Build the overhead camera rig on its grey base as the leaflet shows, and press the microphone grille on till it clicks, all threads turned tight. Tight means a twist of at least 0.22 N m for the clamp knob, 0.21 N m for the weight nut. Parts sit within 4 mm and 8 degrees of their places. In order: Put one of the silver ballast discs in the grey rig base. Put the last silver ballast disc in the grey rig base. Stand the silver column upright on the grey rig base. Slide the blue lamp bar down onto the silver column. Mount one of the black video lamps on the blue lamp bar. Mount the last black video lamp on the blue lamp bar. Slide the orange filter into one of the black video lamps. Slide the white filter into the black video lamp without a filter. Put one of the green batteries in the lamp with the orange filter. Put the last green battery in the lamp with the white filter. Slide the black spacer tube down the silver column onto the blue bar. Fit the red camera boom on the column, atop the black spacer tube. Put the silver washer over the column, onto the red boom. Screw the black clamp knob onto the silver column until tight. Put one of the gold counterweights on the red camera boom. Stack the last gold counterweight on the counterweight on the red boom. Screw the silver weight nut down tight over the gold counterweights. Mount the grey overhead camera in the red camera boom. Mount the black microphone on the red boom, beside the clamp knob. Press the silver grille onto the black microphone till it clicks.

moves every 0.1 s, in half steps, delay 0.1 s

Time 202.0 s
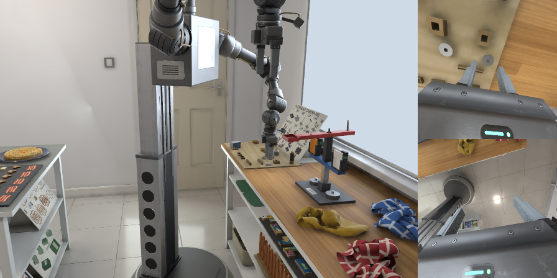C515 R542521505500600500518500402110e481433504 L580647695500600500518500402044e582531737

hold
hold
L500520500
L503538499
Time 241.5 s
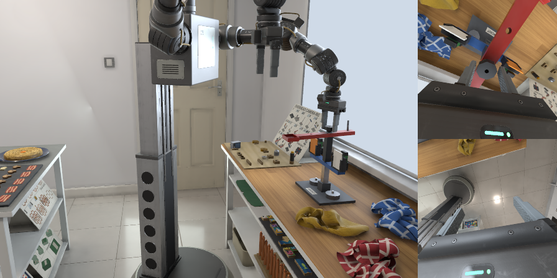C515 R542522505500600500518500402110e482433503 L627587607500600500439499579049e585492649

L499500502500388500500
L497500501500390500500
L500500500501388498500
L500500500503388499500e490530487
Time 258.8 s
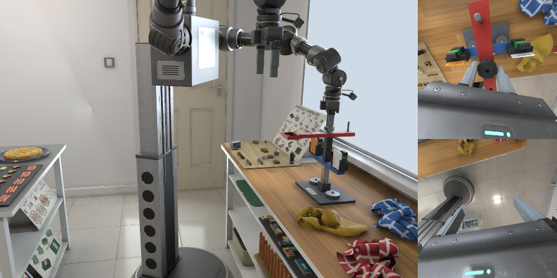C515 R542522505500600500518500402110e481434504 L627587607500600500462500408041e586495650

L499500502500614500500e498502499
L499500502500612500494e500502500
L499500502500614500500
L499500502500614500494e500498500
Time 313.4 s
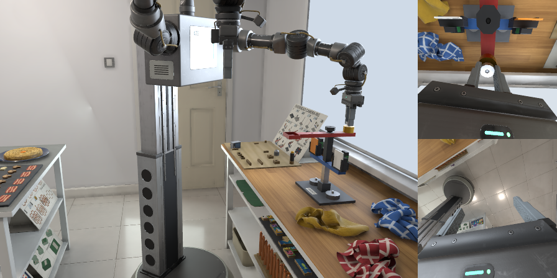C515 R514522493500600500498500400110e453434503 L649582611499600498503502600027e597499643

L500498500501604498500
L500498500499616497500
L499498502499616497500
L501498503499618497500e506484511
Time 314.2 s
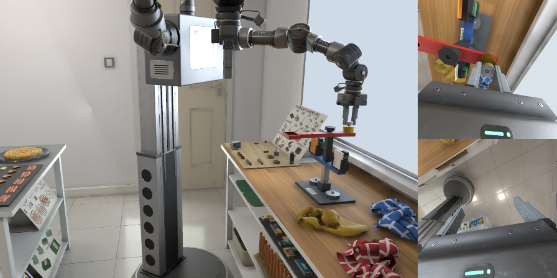C515 R514522493500600500498500400110e454434503 L649582611499600499599501511027e600493648

L500498500499618497500
L500498500499618497500e502496501
L502498501499620497500e500498500
L502498501499618497500e500502500
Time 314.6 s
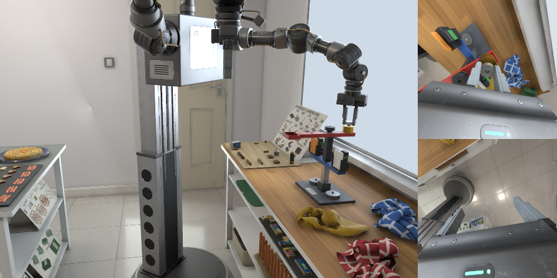C515 R514522493500600500498500400110e453434503 L649582611499600499568500427027e599494647

L500498500499618497500e501498503
L500498500499616497500e501498503
L500498500499616497500e501498503
L500498500498620499500e500500500
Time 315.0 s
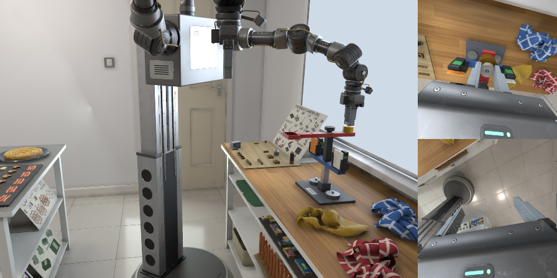C515 R514522493500600500498500400110e453434503 L649582611499600499494499400027e599494647

L500498500498620499500e500498500
L500498500499618497500e501496503
L500498500499616497500e502498501
L499498502498618499500e500502500
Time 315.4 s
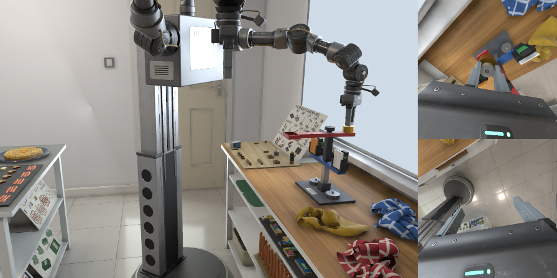C515 R514521493500600500498500400110e453434503 L649582611499600499422499437027e599493647

L499498502498618499500e501498503
L500498500499618497500e501498503
L500498500499618497500e501498503
L500498500499618497500
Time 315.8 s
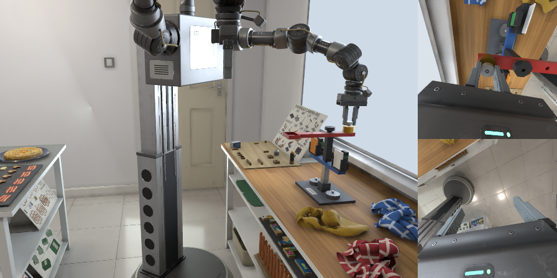C515 R514522493500600500498500400110e453434503 L649582611499600499400499504027e599493647

L500498500499620497500e503482508
L502498501499618497500
L502498501498592499500
L502498501500550500500
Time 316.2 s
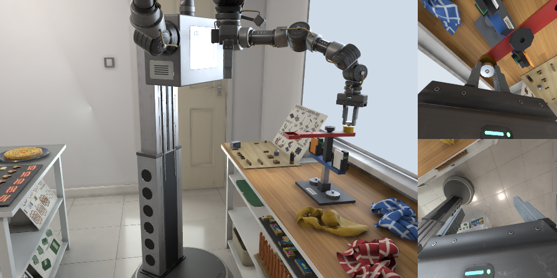C515 R514522493500600500498500400110e453434503 L649582611499600499443501582027e600490648

hold
hold
hold
L499496502500500500510
hold
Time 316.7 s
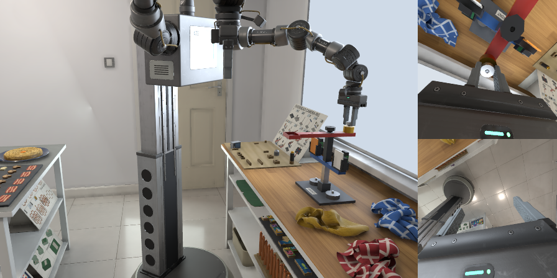C515 R514522493500600500498500400110e453434503 L649582611499600499453500588027e600490648

hold
hold
hold
hold
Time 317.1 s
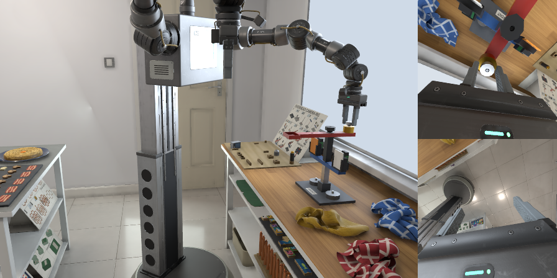C515 R514521493500600500498500400110e453434503 L649581611499600499453500588037e600489648

L501502498500476500500
L501502498500434500500
L500500500500402500500
L499500502502390501500
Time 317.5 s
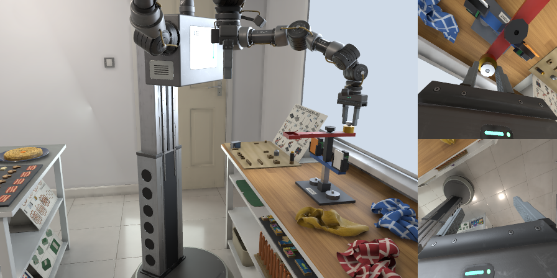C515 R514522493500600500498500400110e453434503 L649581611499600499430501571037e600492648

L499500502501388503500
L498500499501388503500
L500500500500388500500
L500500500502388501500
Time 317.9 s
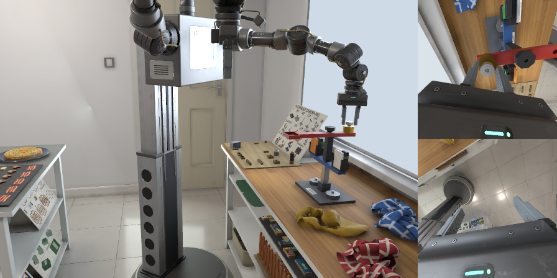C515 R514522493500600500498500400110e453434503 L649581611499600499400499502037e599497645

L499500502501388503500e494512489
L497500501501388503500e496502498
L499500502502388501500e501498503
L500500500502388501500e500500496
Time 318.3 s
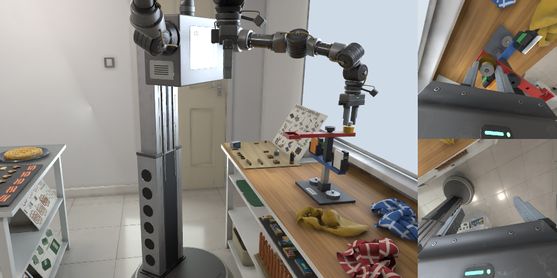C515 R514522493500600500498500400110e453434503 L649581611499600499428498430037e598498644

L500500500502388501500e498502495
L500498500500388500500e503500503
L500500500500388500500e501500507
L500500500499390502500e503500503
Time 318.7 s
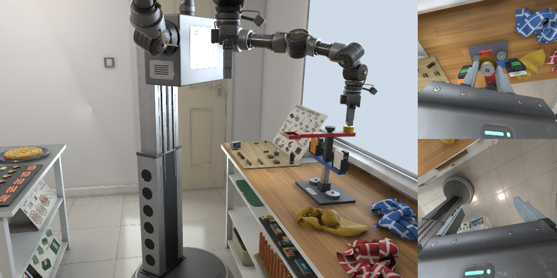C515 R514522493500600500498500400110e454434503 L649581611500600499499499400037e598499644

L500500500501388503500e500498496
L500498500501386503500e497498497
L500500500502388501500e499500497
L497500501502386501500e502500501
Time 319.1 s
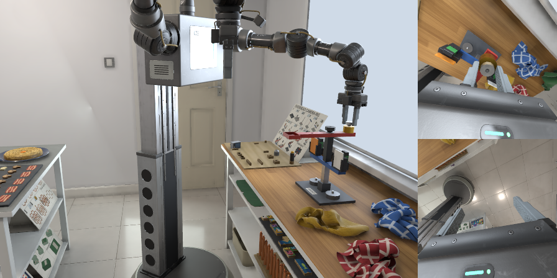C515 R514521493500600500498500400110e453434503 L649581611499600499570500428037e598498644

L499500502501388503500e502498501
L500498500499388502500e502500501
L500500500499388502500e500502500
L499500502502388501500e501500498
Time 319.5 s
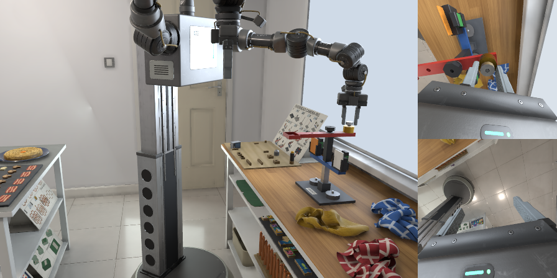C515 R514522493500600500498500400110e453434503 L649581611499600498600501499037e598499644

L499500502502388501500e499500502
L500500500501386503500e500498500
L500500500499388502500e499502502
L500500500500388500500e499504502
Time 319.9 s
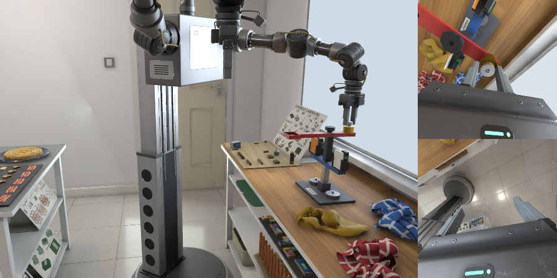C515 R514522493500600500498500400110e453434503 L649582611499600499572501570037e598498644

L499500502500410500500e502502501
L500500500501452503500e498496499
L500498500e499496497
L500500500500500500500
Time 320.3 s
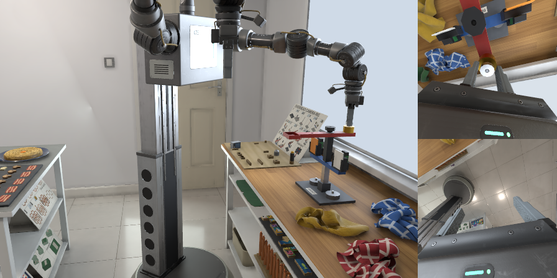C515 R514522493500600500498500400110e453434503 L649582611499600499529501596037e597499644

L500498500498500499484
L499500502500500500500
hold
hold
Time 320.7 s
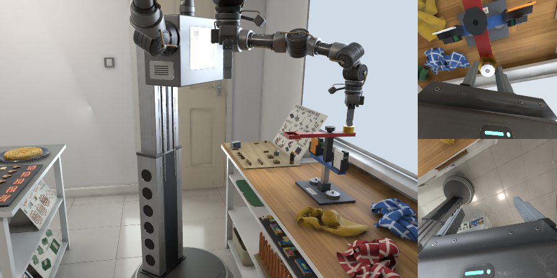C515 R514521493500600500498500400110e453434503 L649581611499600499529501596037e598498644

hold
hold
hold
hold
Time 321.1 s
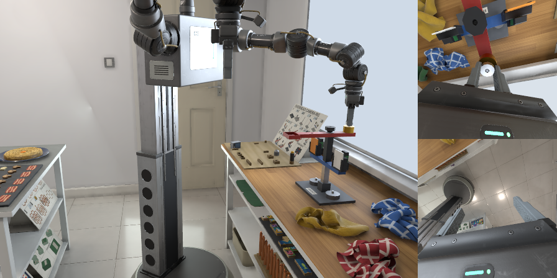C515 R514522493500600500498500400110e453434503 L649581611499600499529501596027e598498644

L500500500500524500500
L500500500498566499500
L500500500499600497500
L500500500499610497500
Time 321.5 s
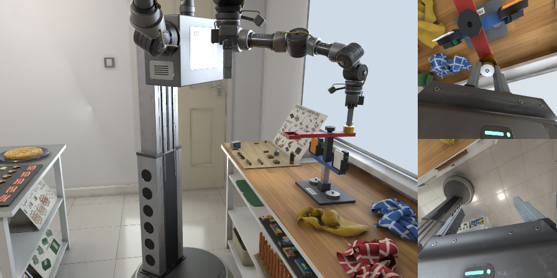C515 R514522493500600500498500400110e453434503 L649581611499600499547502588027e598497645

L500500500499614497500e505486509
L500500500499614497500e503496503
L500500500501614498500e497498497
L500500500501614498500e500498496
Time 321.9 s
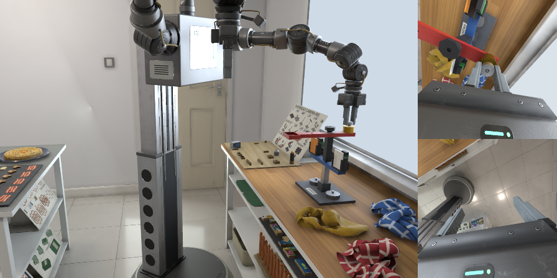C515 R514521493500600500498500400110e454434503 L649581611499600498598501520027e599494647

L500500500499614497500e502502501
L502500501499612497500
L502500501499612497500e501496503
L502500501499614497500e500502500
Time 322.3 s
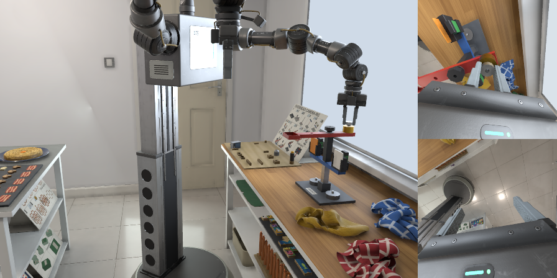C515 R514522493500600500498500400110e453434503 L649581611499600499583500444027e599493647

L500500500499614497500e502502501
L501500498499614497500e502498501
L501500498499612497500e501494503
L500500500499612497500e501502503
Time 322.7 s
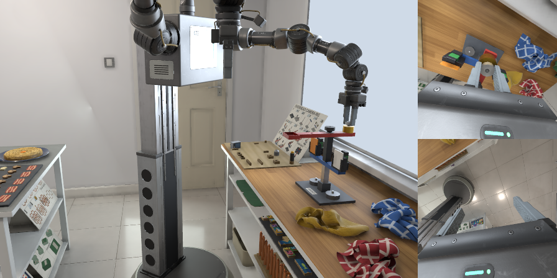C515 R514522493500600500498500400110e453434503 L649581611499600499518499402027e599493647

L500500500498614499500e500502500
L502500501498614499500e500502500
L500500500498614499500e499498502
L500500500499612497500e503498503
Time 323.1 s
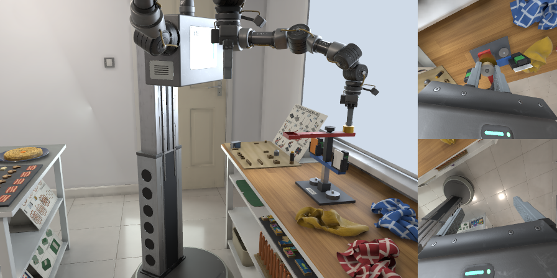C515 R514522493500600500498500400110e453434503 L649582611499600499443499418027e599494647

L500500500499614497500e500496504
L500500500498614499500e502500501
L499500502498614499500e501500503
L500498500499614497500e501500503
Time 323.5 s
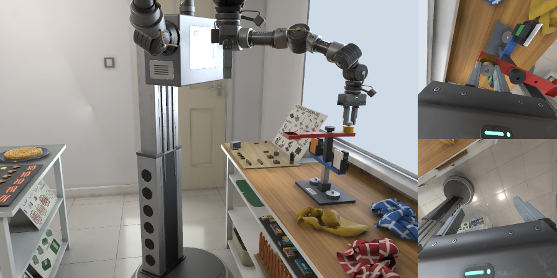C515 R514522493500600500498500400110e453434503 L649582611499600499404499473027e599493647

L500498500499614497500e499500502
L502498501499612497500
L500498500499612497500
L500498500499612497500
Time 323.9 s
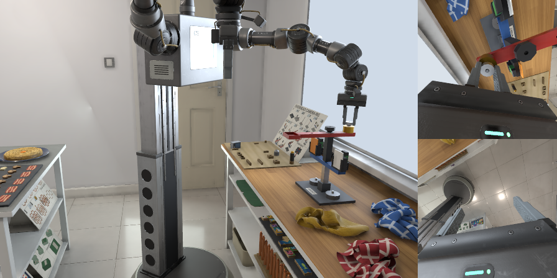C515 R514522493500600500498500400110e453434503 L649582611499600499419500558027e600492648

L500498500499590497500
L502498501500548500500
hold
hold
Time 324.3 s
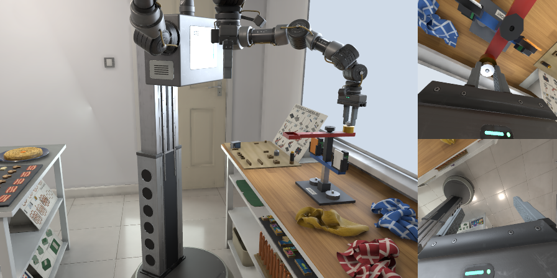C515 R514522493500600500498500400110e453434503 L649582611499600499457501590027e600489648

hold
L499498502
hold
L499498502500500500510
hold
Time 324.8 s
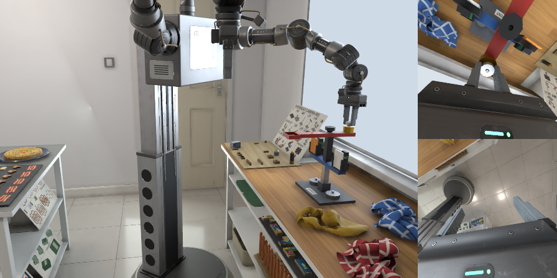C515 R514522493500600500498500400110e453434503 L649582611499600499457501590027e600489648

hold
hold
L498500499500476500500
L500500500500434500500
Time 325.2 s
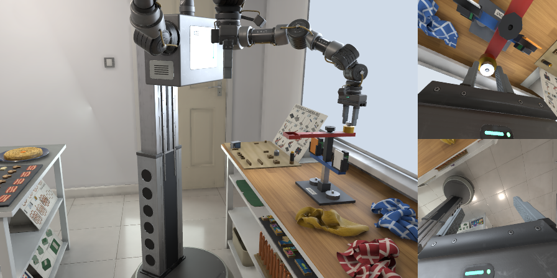C515 R514522493500600500498500400110e453434503 L649581611499600499457501590037e600489648

L500500500500402500500
L502500501502388501500
L500502500501388503500
L500500500501390503500e490532483
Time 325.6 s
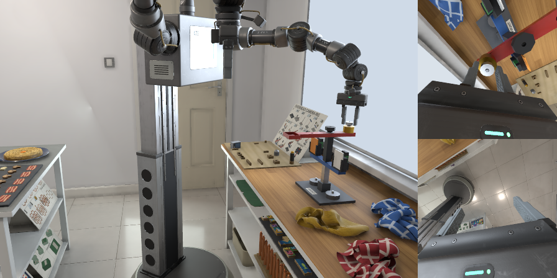C515 R514522493500600500498500400110e453434503 L649581611499600499410500543037e599494647

L498500499502388501500
L498500499502388501500
L499500502502388501500e493512491
L499500502499388502500e498506499
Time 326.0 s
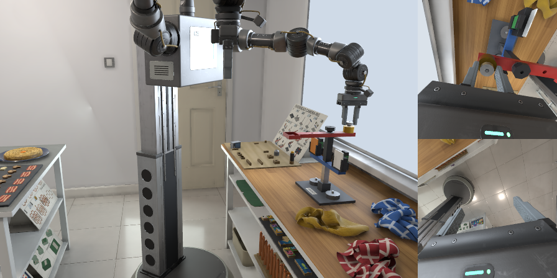C515 R514522493500600500498500400110e453434503 L649581611499600499406499467037e598499644

L499500502499388502500e502502501
L499500502502390501500e501498498
L500500500502388501500e499498502
L501498498502388501500e501496498
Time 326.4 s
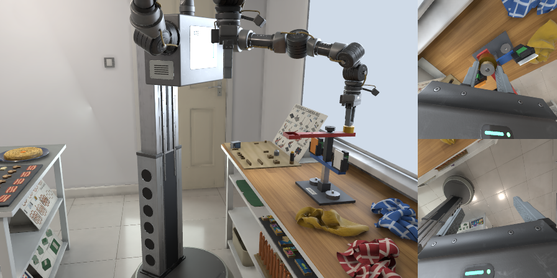C515 R514522493500600500498500400110e453434503 L649582611499600499456499410037e598498644

L500500500499386502500e502502501
L500500500501388503500e496500498
L499500502501388503500e498500499
L500500500502386501500e500498500
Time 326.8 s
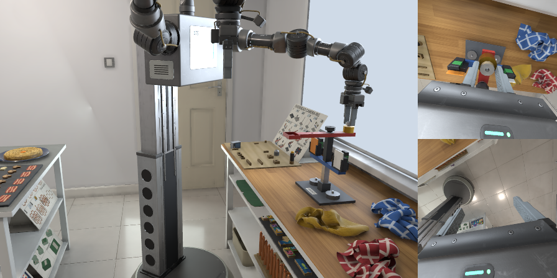C515 R514522493500600500498500400110e453434503 L649582611499600498523499403037e598499644

L500500500502386501500e501496503
L499500502502386501500e501498503
L499498502499388502500e502504501
L500500500499386502500e500504500
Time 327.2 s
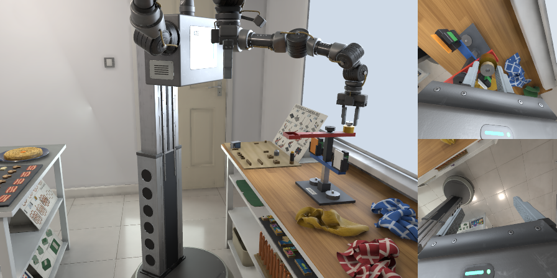C515 R514522493500600500498500400110e453434503 L649581611500600499590500456037e598498644

L500502500501388503500e500500496
L500500500502388501500e500498500
L500498500502388501500e499496502
L499500502501386503500e499498502
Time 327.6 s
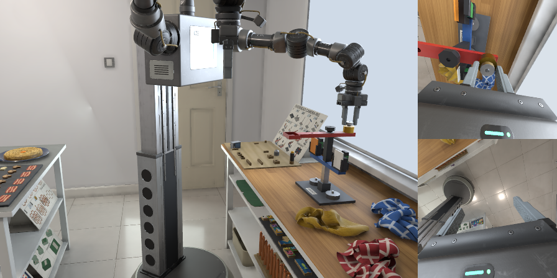C515 R514522493500600500498500400110e453434503 L649582611499600499597501523037e598498644

L500498500499388502500e500502500
L500500500500386500500e500504500
L499500502502410501500
L500500500500452500500e499504497
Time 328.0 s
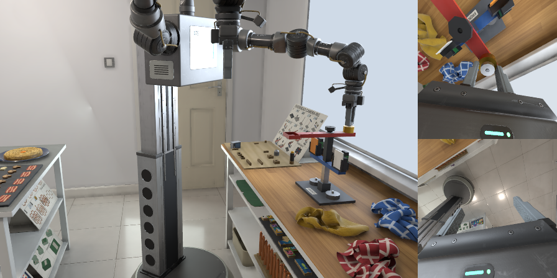C515 R514521493500600500498500400110e453434503 L649582611500600499545501589037e597499643

hold
hold
L499498502500500500485
hold
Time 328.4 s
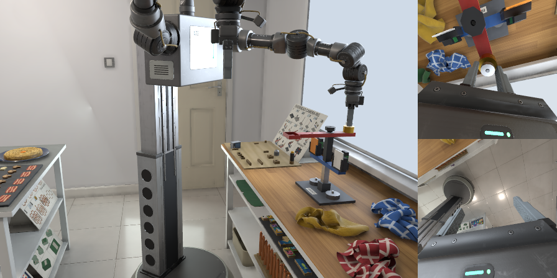C515 R514522493500600500498500400110e453434503 L649582611500600499534501594037e597499644

hold
hold
hold
hold
L500500500500524500500
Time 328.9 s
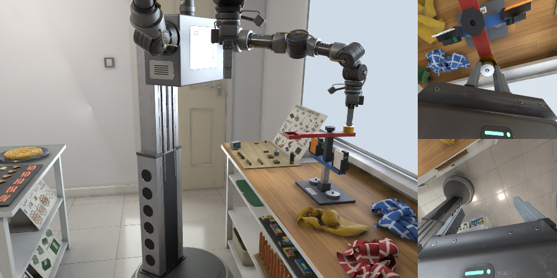C515 R514522493500600500498500400110e453434503 L649581611500600499533501594027e598499644

L500500500500566500500
L500500500500600500500
L500500500498612499500
L499500502499612497500
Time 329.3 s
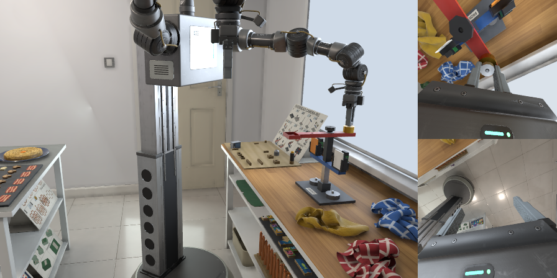C515 R514522493500600500498500400110e453434503 L649581611499600499566501575027e598497645

L499500502499612497500e505484513
L500500500501614498500e499496497
L501500498501612498500e497502492
L500500500499612497500e501500503
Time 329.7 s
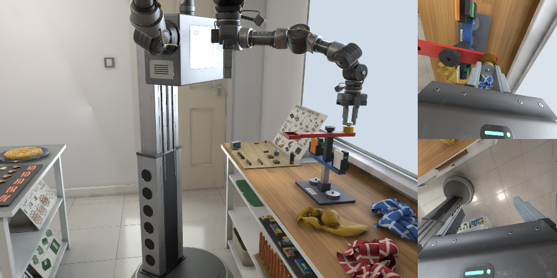C515 R514522493500600500498500400110e453434503 L649581611499600499600501495027e599494647

L500500500499612497500e501498503
L502500501499612497500e502498501
L500500500499614497500e499500502
L500500500499614497500e501500503
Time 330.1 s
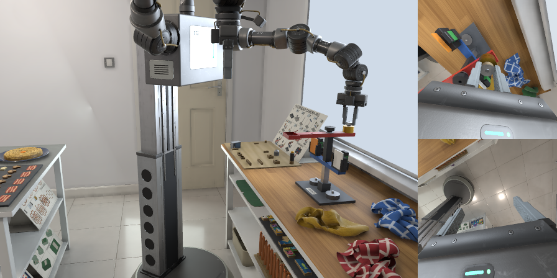C515 R514522493500600500498500400110e453434503 L649581611499600499568500427027e599494647

L500500500499614497500e503498503
L501500498499614497500e500500500
L500500500499614497500e502504501
L500500500498612499500
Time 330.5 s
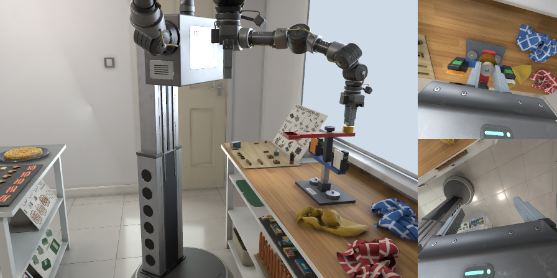C515 R514522493500600500498500400110e453434503 L649581611499600499505499400027e599494647

L502500501498612499500e502498501
L502500501498614499500e498502499
L500500500499612497500e501500503
L500500500499614497500e501498503
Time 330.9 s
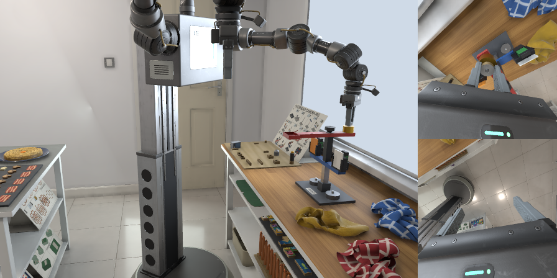C515 R514522493500600500498500400110e453434503 L649582611499600499426498433027e599494647

L500498500499614497500e501496503
L500498500499612497500e501498503
L500498500499612497500e501498503
L500498500499614497500
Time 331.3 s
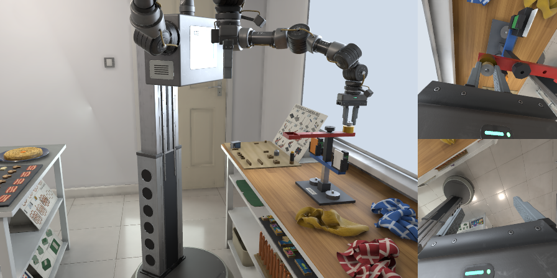C515 R514522493500600500498500400110e453434503 L649582611499600499400499506027e600493647

L502498501499612497500
L502498501499612497500
L500498500499614497500
L500498500499588497500
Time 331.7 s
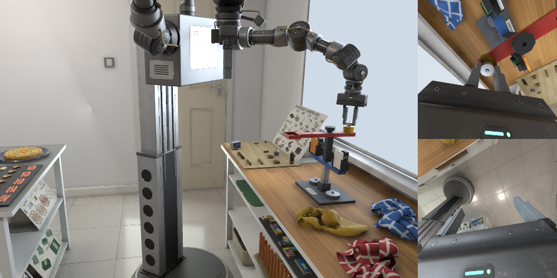C515 R514522493500600500498500400110e453434503 L649582611499600499434501575027e600489648

L500498500500548500500
L500498500500514500500
hold
L499498502
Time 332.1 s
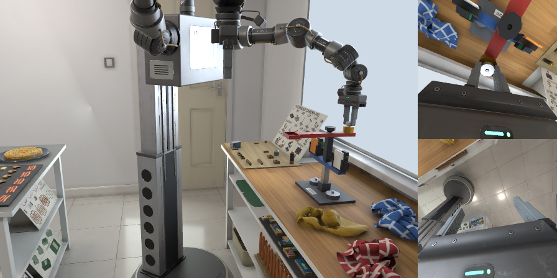C515 R514522493500600500498500400110e453434503 L649582611499600499460501592027e600487648

hold
L499498502500498500510
hold
L500498500500500500500
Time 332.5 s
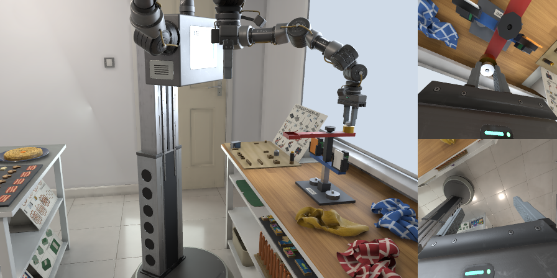C515 R514522493500600500498500400110e453434503 L649582611499600499459501591029e600487649

hold
L500500500500494500500
L500500500500456500500e502518501
L500500500502416501500
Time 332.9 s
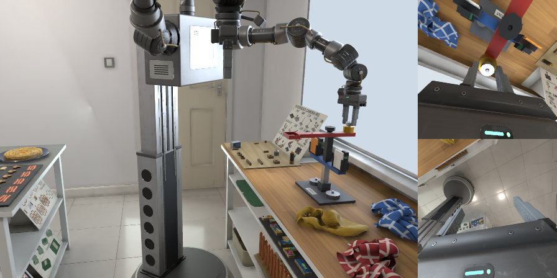C515 R514522493500600500498500400110e453434503 L649581611500600498450501586037e600488649

L499502502501394503500
L500500500501390503500
L499500502502388501500
L498500499502388501500
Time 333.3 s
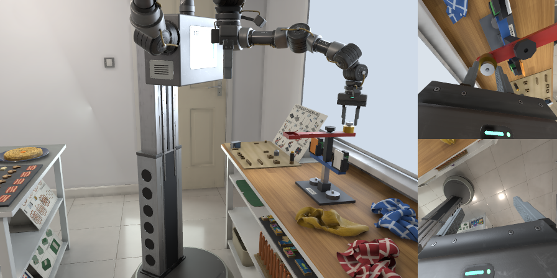C515 R514522493500600500498500400110e453434503 L649581611499600499404500528037e599494647

L500500500502386501500
L500500500499388502500
L500500500499390502500e497514492
L499500502502388501500e499504497
